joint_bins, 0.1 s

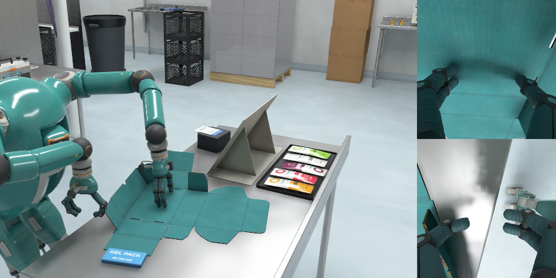R joints 84 75 -72 134 83 -81 -103, 354 -206 36, 0 -1 -100, -100 -3 0, 48, tips 0 -33 129, 12 32 130, -12 32 130. L joints 114 33 -103 80 97 -61 -19, 553 9 20, 14 -2 -99, -2 100 -2, 95, tips 0 57 146, 12 -54 147, -12 -55 147. Torso joints 438. Base. Camera 1009 -1303 797, -21 90 -37, 97 23 1

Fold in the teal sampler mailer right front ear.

131 126 130 118 132 126 120 98 128 128 128 128 128 128 128 128 128 128 128 128 128 128 128 128 194 128 128 128 128 127 127 128 128 128 128 128 128 128
